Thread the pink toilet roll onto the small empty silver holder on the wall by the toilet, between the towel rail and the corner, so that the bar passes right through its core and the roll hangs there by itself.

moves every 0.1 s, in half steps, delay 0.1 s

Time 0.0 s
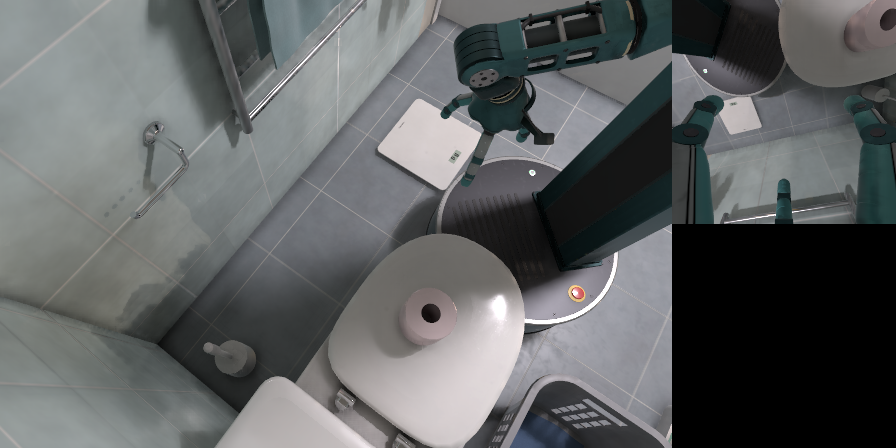C568 R564675361500600500401500484148t500416653i573542653m427542653e607591360

hold
R499498496500498503500
R499492490500494506500
R500486479501486510500
R500478467502476514500
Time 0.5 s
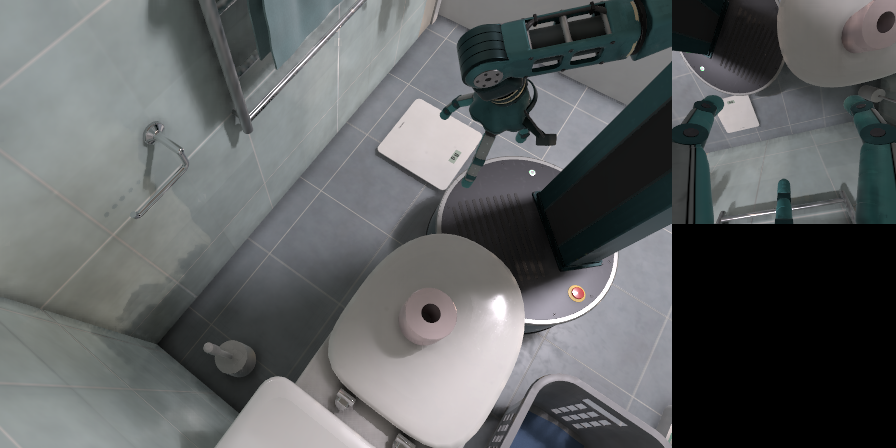C568 R564674360497600500402497481148t500416653i573542653m427542653e609591360

R499472460502470520500
R499470455502470523500
R499470455502470523500
R499470455502468523500
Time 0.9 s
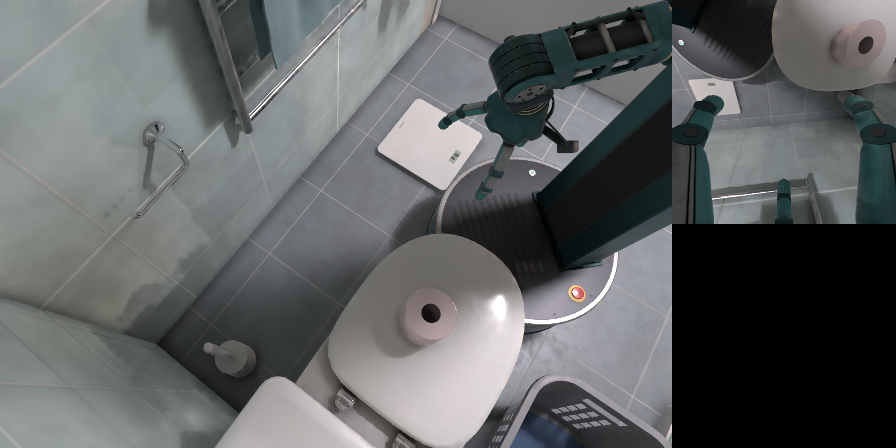C568 R563668351483599500409485461148t500416653i573542653m427542653e618592360

R498470456502468523500
R496470455500468524500
R496470455500468524500
R499470455502468523500
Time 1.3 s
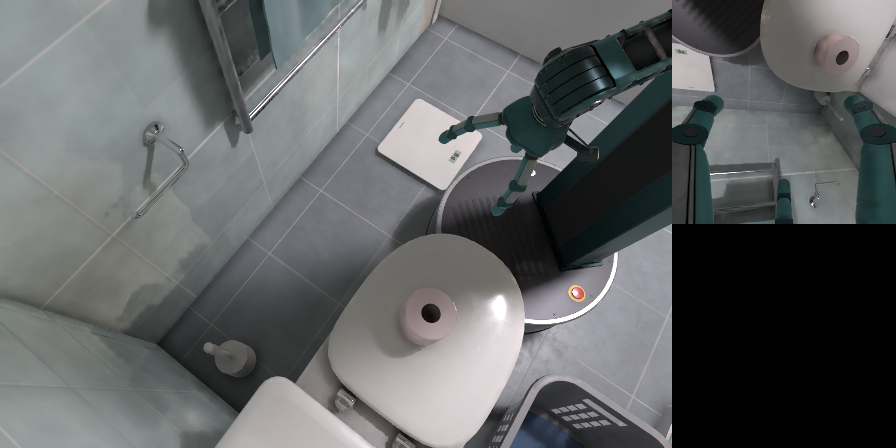C568 R562661341466594495426470439148t500416653i573542653m427542653e627591364

R499470455502468523500
R496470455502468523500
R495470456502468523500
R496470455502468523500
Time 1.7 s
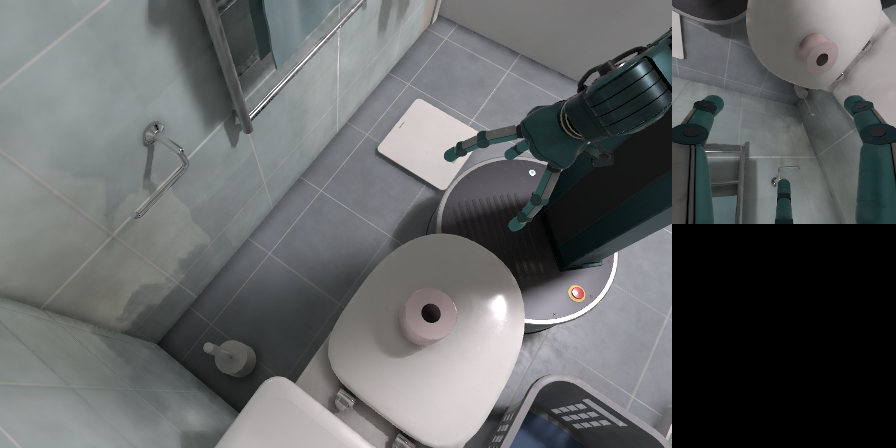C568 R561655331453587487448461424148t500416653i573542653m427542653e629591368

R498470456502466523500
R498470456500466524500
R496470455500468524500
R498470456502468523500
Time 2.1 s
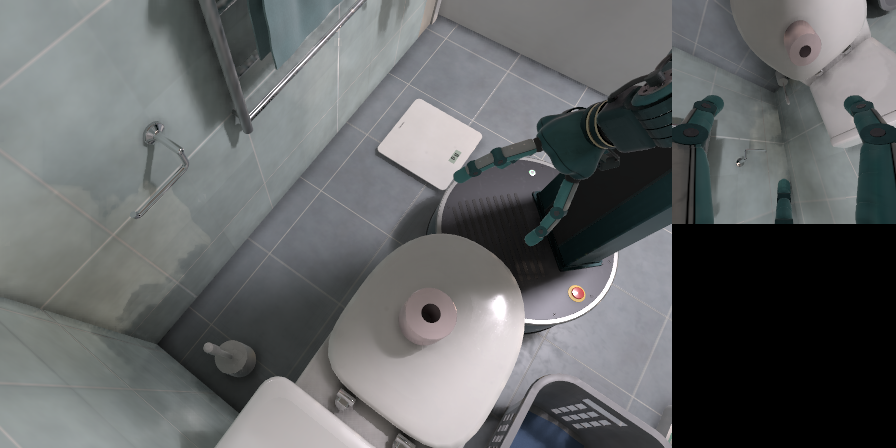C568 R561648321443579476474455414148t500416653i573542653m427542653e629590372

R495470456502468523500
R495470456502468523500
R495470456502468523500
R498470456502468523500
